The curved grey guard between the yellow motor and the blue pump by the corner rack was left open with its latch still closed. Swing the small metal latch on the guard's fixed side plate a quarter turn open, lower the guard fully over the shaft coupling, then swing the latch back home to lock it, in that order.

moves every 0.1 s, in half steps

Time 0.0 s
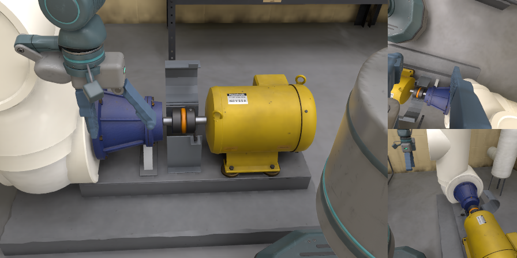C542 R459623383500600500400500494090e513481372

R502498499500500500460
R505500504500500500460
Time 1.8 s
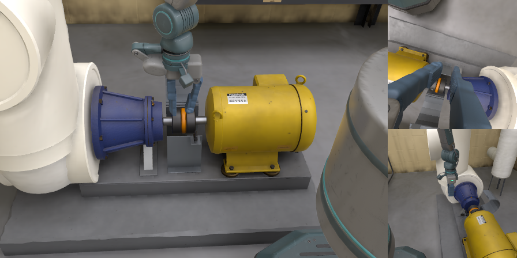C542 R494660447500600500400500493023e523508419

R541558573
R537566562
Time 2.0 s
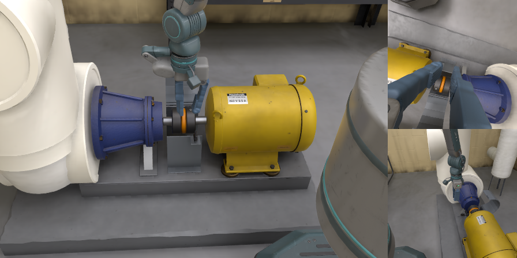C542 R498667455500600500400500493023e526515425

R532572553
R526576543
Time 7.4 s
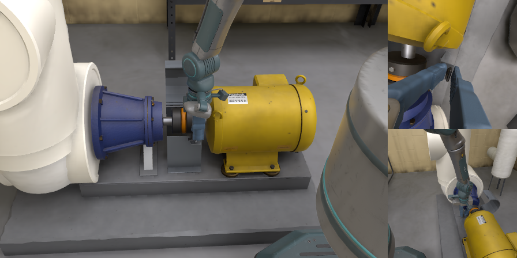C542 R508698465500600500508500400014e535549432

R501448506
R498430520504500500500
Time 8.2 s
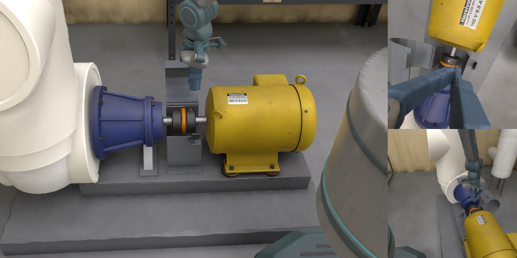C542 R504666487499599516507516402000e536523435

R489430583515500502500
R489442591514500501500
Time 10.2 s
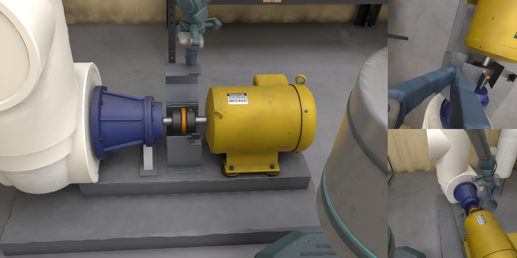C542 R502664514497595531507531405000e541534439

R510522403
R510534403495500499500
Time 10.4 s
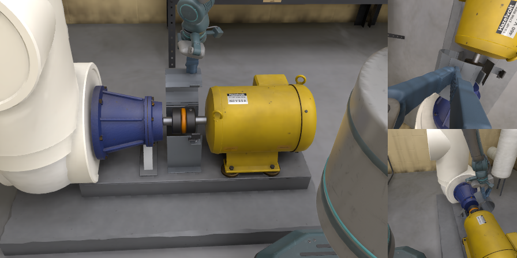C542 R502665504497595530507530405000e538529437

R508544409
R508554416
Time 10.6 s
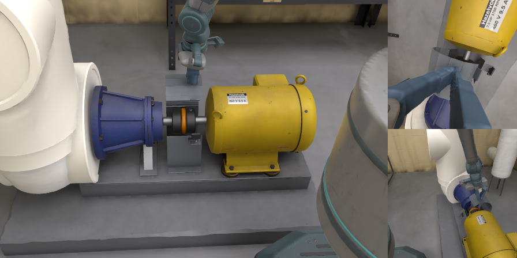C542 R503670493498596528507529404000e536527435

R509562425
R508568439
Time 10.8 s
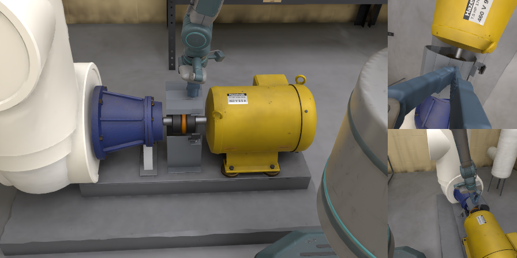C542 R504676484498596528507528404000e534529433

R506566455
R504556472
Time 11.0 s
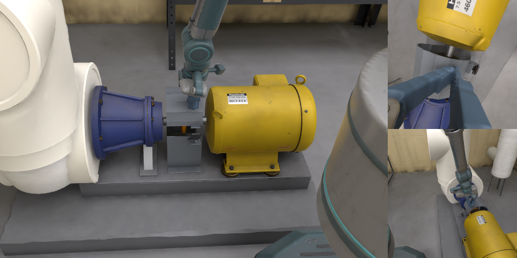C542 R504681480498596527508527404000e532533432

R503542486500502500500
R502526496
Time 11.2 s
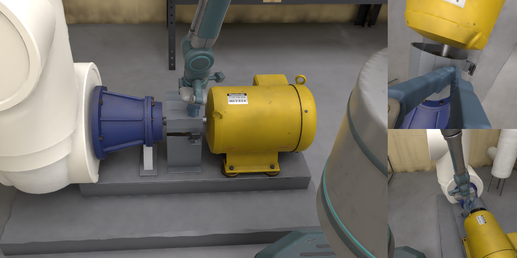C542 R504687477498596526508526404000e531537431

R502516503
R501510506
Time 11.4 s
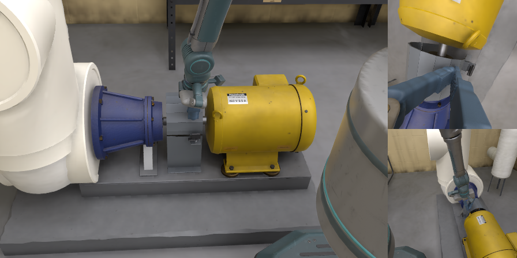C542 R504688476498597526508526404000e531539431

hold
R502500511
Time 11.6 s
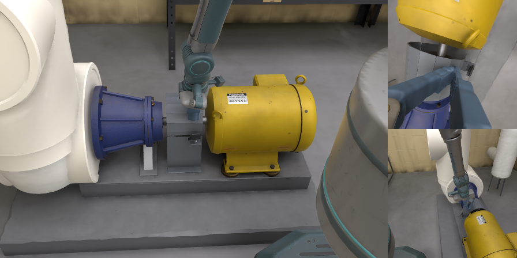C542 R504689476498597526508526404000e531539431

hold
hold
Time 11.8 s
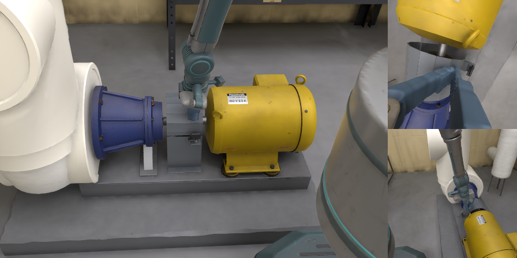C542 R504689476498597526508526404000e531539431

R505494501497502499514
R510490489493502500500
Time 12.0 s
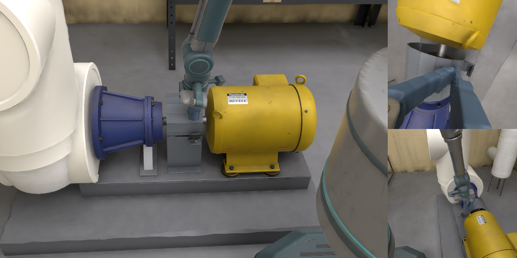C542 R505688476498597524507524403000e531539431

R515492470486500499500
R514496454480500498500
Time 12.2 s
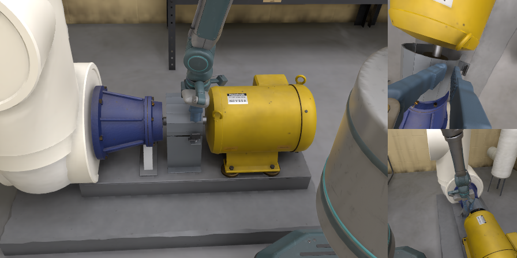C542 R506688473499598518507519402014e532537432

R515510451476500498500
R514528454474500499500
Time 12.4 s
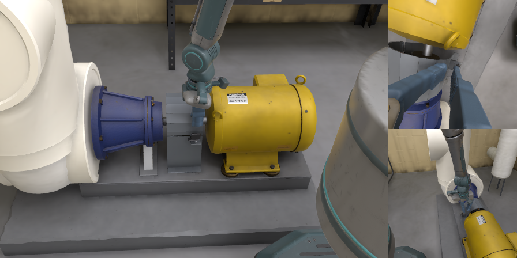C542 R508690468500600510507510401014e532537432

R510538466477500500500
R503540482484500500500
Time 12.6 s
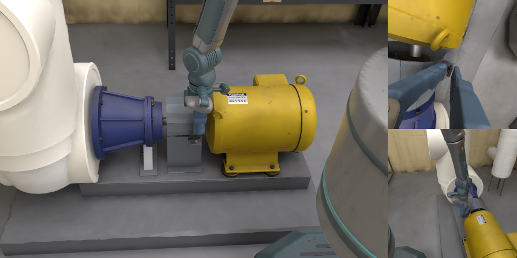C542 R509694465500600502507502400014e533542433

R501536495491500501500
R502528499497500499495
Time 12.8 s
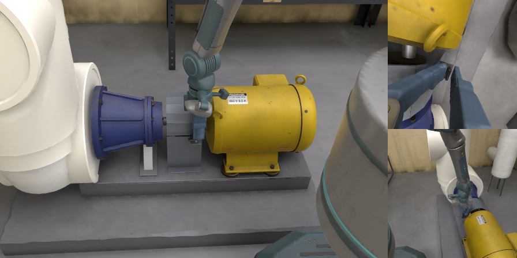C542 R509698464500600499507499400014e535547433

R501514502500500500500
R500504507
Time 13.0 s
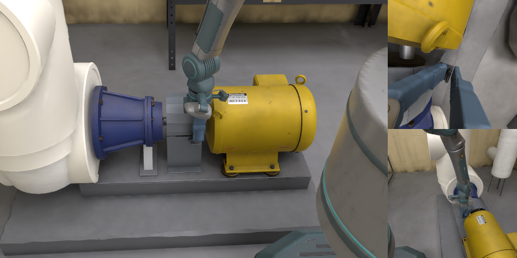C542 R509700465500600500507499400009e535550432

hold
hold
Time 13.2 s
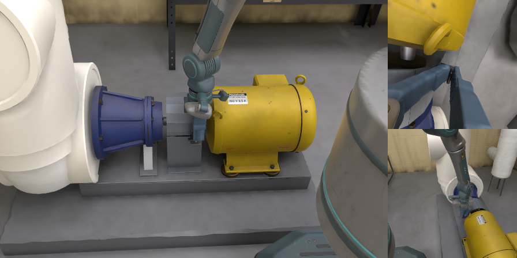C542 R509700465500600499507499400008e535550433

R500496500500500500492
hold
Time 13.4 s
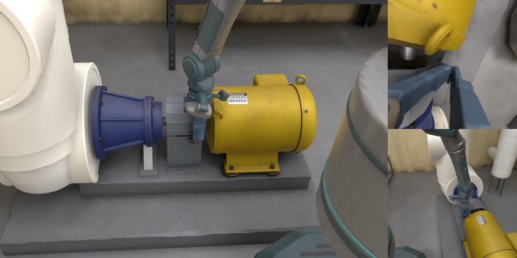C542 R509700466500600499507499400006e535551433

hold
R500496500
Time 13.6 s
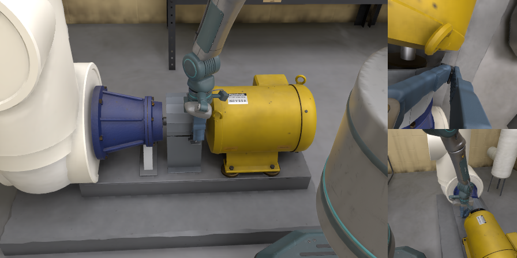C542 R509700466500600499507499400006e535551433

hold
hold
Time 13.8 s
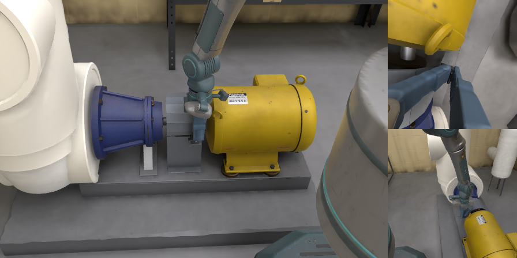C542 R509700466500600499507499400006e535551433

R499496498503516501500
R499496498503534501500
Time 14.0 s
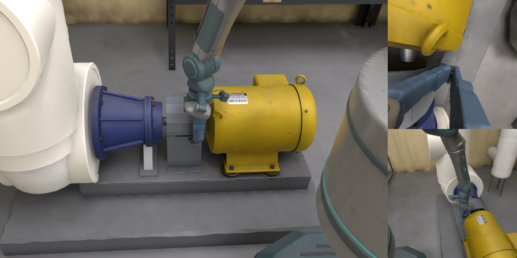C542 R509700465500600500499500400006e535551433

R498496497500558500500
R496496498500576500500
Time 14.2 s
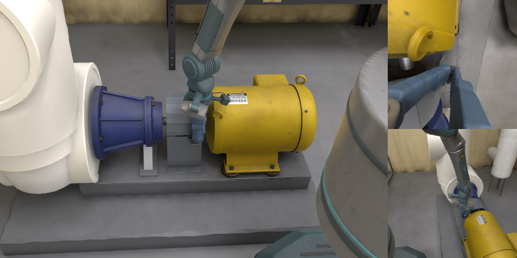C542 R508700465500600499476500403006e535550432

R496496498500586500500
R496496498500588500500
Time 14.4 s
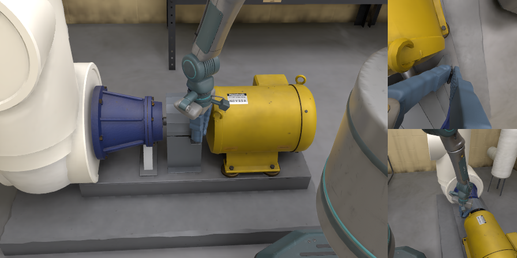C542 R508700465500600500454500411006e535550432

R496496500500590500500
R496496500500590500500
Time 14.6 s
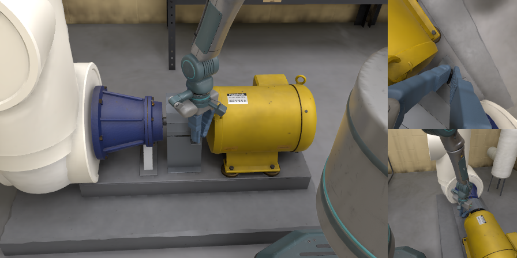C542 R507700464500600500422500438006e534550432

R497496502502588499500
R497496502502584499500
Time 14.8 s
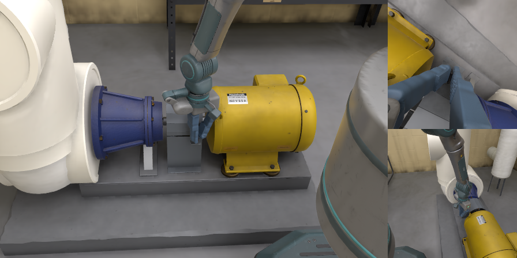C542 R507700464500600500406500465006e534551432

R497496502500568500500
R498496501500548500500
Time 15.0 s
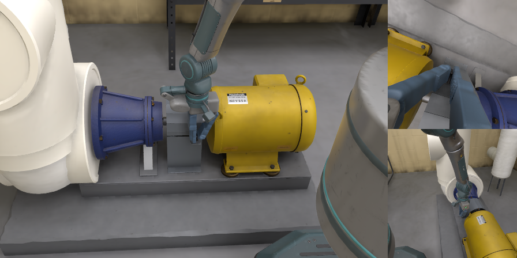C542 R506700464500600500401500486006e534551431

R499496503500526500500
R501496502
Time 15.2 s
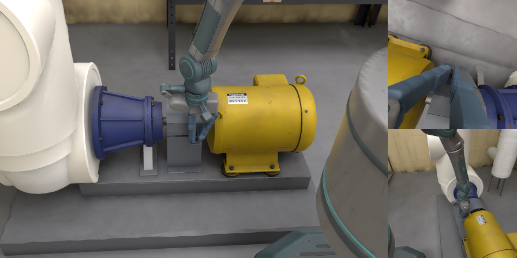C542 R506700464500600500400500492006e534551431

hold
hold
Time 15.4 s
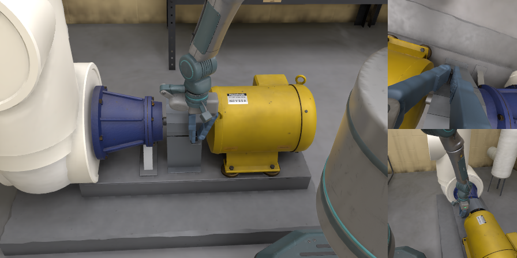C542 R506700464500600500400500493006e534551431

R501496502500504500516
hold
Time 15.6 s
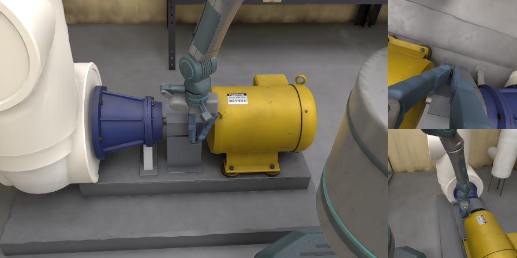C542 R506700464500600500400500493006e534551431

hold
hold
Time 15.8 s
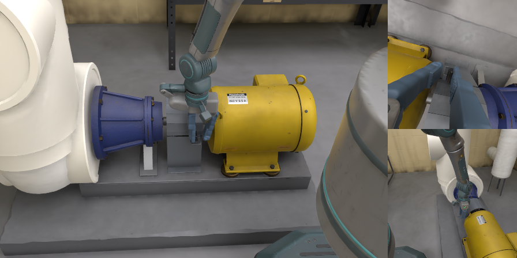C542 R506700465500600500400500494022e534551431

R501490497
R496478498500498500500
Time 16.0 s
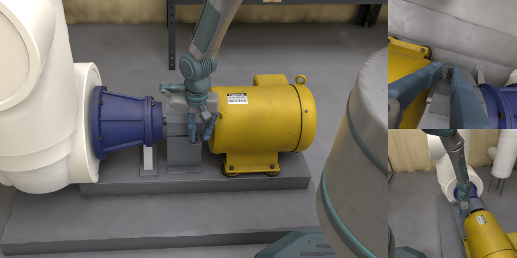C542 R506699464500600499400500494022e534550432

R493458497
R494436490502498499500
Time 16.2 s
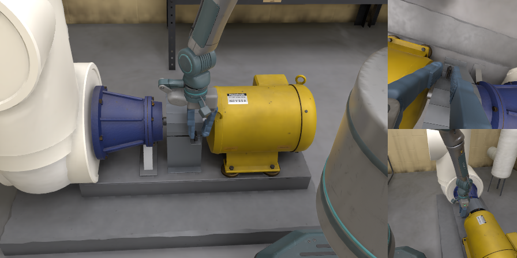C542 R505694464500600500400500493022e533546432

R497418479
R498410466
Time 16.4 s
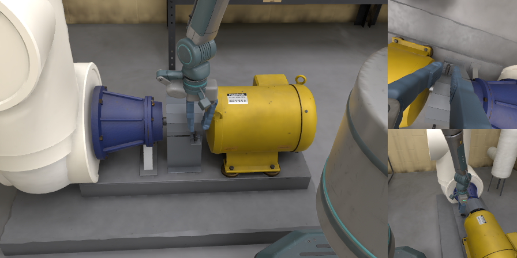C542 R505685461500600501400500493022e531537431

R500422465498500501540
R501444474498500501540
